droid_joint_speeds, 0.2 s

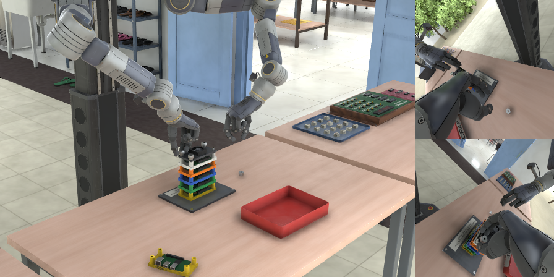R joints 33 87 -130 97 -54 26 111, 358 -51 961, 0 0 -100, -17 99 0, 22, tips 15 28 125, 23 65 125, 8 65 126, -10 40 66, -22 39 60. L joints 49 83 -126 83 -48 55 73, 380 188 946, 0 0 -100, 45 89 0, 22, tips 15 -28 124, 24 -65 125, 6 -65 125, -10 -40 66, -22 -39 60. Torso joints 738. Base. Camera 1619 -1250 1686, -64 67 -37, 72 69 1

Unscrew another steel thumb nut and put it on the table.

[-0.06, 0.19, -0.27, 0.21, 0.00, -0.59, 0.54, 0.77, 0.000, 0.000, 0.000, 0.000, 0.000, 0.000, -0.005, -0.002, -0.003, 0.000, 0.000, 0.000, 0.000, 0.000, 0.000, 0.00, 0.00, 0.00, 0.00, 0.00, 0.00, 0.00, 0.78, 0.000, 0.000, 0.000, 0.000, 0.000, 0.000, 0.000, 0.000, 0.000, 0.000, 0.000, 0.000, 0.000, 0.000, 0.000, 0.000, 0.000, 0.000, 0.00]
